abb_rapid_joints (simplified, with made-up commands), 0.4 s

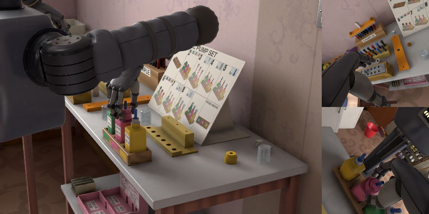R joints 100 11 -109 92 -47 89 62, 375 -18 937, 0 0 -100, -98 -19 0, 44, tips 16 17 125, 23 76 125, 6 76 126, -10 41 65, -22 40 57. L joints 1 73 34 130 77 -96 29, 397 395 1080, 0 0 -100, -100 0 0, 96, tips 15 12 123, 21 -106 124, 4 -106 125, -13 -107 122, -28 -104 102. Torso joints 671. Base. Camera -428 -1013 1413, 65 68 -34, 73 -68 1
T_ROB_R: MoveAbsJ [99.8,11.2,-109.0,92.2,-46.8,89.3,61.7], v10, fine, tool0;
T_ROB_R: g_MoveTo 44.1;
T_ROB_R: Set_thumb [15.8,16.9,125.0];
T_ROB_R: Set_index [23.4,76.2,125.3];
T_ROB_R: Set_middle [5.8,75.9,125.5];
T_ROB_R: Set_ring [-10.1,40.7,65.3];
T_ROB_R: Set_little [-21.9,39.6,57.3];
T_ROB_L: MoveAbsJ [0.6,72.8,34.2,129.9,77.2,-96.2,29.2], v10, fine, tool0;
T_ROB_L: g_MoveTo 96.0;
T_ROB_L: Set_thumb [15.0,12.0,123.1];
T_ROB_L: Set_index [21.1,-105.6,124.2];
T_ROB_L: Set_middle [3.9,-106.2,125.3];
T_ROB_L: Set_ring [-12.6,-106.9,121.5];
T_ROB_L: Set_little [-28.1,-104.4,102.2];
Set_torso [670.9];
Set_base [0.0,0.0,0.0];

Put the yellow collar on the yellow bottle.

T_ROB_R: MoveAbsJ [103.6,11.9,-106.0,92.4,-43.3,92.9,63.2], v150, fine, tool0;
T_ROB_R: g_MoveTo 44.4;
T_ROB_R: Set_thumb [14.8,16.9,123.9];
T_ROB_R: Set_index [23.4,76.3,125.3];
T_ROB_R: Set_ring [-10.1,40.6,66.1];
T_ROB_R: Set_little [-20.9,39.6,59.0];
Set_base [-0.2,0.0,0.0];
